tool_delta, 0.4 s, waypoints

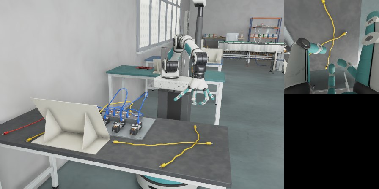R 311 431 1278, -1 100 0, 13 0 -99, 40, tips 0 -35 136, 112 -37 129, 14 20 133, -15 20 133, -113 -37 129. Base. Camera 1499, 0 29 96, 100 -1 0

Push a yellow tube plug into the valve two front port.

R563527632500500500487t500512496i500500500m498497499r502497499l500500500 B500500500
